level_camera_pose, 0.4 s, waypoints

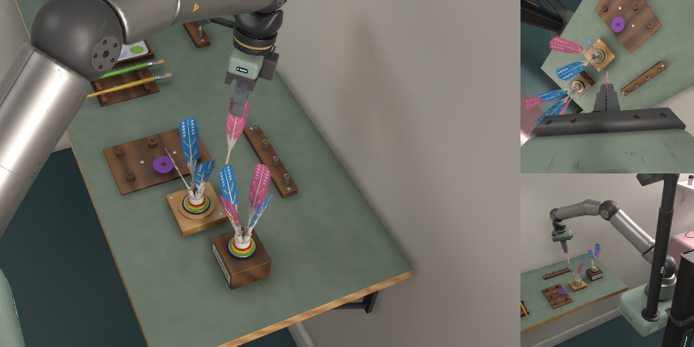R 7 831 854, -15 97 -17, 23 20 95, 1. Camera 1873, 4 76 65, 100 -5 0
R502708464485597483523520595001

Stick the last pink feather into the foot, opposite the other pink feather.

R497707457479597488579525556000
